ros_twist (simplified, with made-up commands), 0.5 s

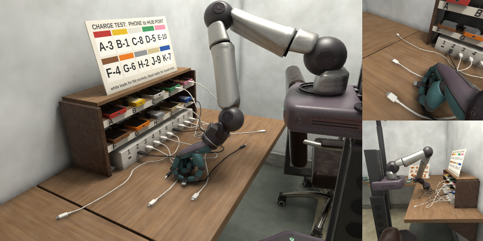R 404 296 1, -2 44 -90, 100 4 0, 4, tips 18 33 106, 18 60 108, 7 44 65, -10 41 57, -21 40 53. Base. Camera 111 922 479, 40 -84 -37, -91 -41 -5

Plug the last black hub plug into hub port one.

twist: {linear: {x: 0.077, y: -0.022, z: 0.085}, angular: {x: 0.00, y: 0.00, z: -1.05}}
gripper: {position: 0.000}
thumb: {thumb_x: 0.000, thumb_y: -0.008, thumb_z: 0.005}
index: {index_x: -0.002, index_y: 0.005, index_z: 0.005}
middle: {middle_x: 0.000, middle_y: 0.001, middle_z: -0.003}
ring: {ring_x: 0.000, ring_y: 0.002, ring_z: -0.002}
little: {little_x: -0.001, little_y: 0.003, little_z: -0.005}
cmd_vel: {linear: {x: 0.000, y: 0.000}, angular: {z: 0.000}}
